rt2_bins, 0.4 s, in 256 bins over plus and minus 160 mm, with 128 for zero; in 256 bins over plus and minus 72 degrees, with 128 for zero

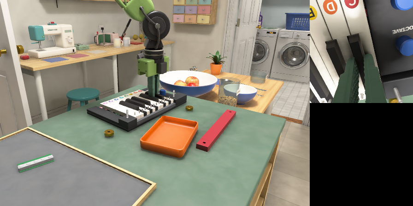R 854 216 869, 0 0 -100, 58 81 0, 10. Camera 910 -559 1158, -6 93 -37, 100 7 1

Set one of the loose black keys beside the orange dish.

0 128 128 145 128 128 128 255
